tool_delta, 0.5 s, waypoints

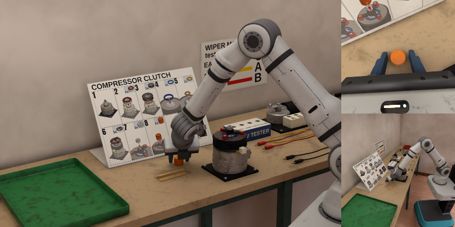R 5 758 1776, -9 76 64, 99 0 14, 46. Base. Camera 781, -1 32 95, 100 3 0

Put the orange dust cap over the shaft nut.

R500500500500500500454 B500500500
